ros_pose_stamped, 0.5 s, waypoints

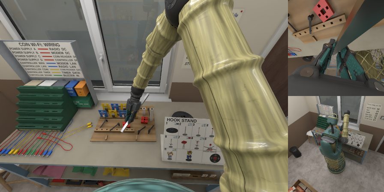R 602 109 180, -33 26 -90, -59 -81 -2, 16. Base. Camera 136 2 771, 78 1 -63, 1 -100 0
pose: {position: {x: 0.6019, y: 0.1086, z: 0.1802}, orientation: {x: -0.929, y: 0.300, z: 0.204, w: 0.076}}
gripper: {position: 0.0156}
base: {forward: 0.0000, left: 0.0000, turn_left: 0.000}

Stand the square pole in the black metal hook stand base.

pose: {position: {x: 0.6397, y: -0.0079, z: 0.1824}, orientation: {x: -0.997, y: 0.010, z: 0.073, w: 0.008}}
gripper: {position: 0.0000}
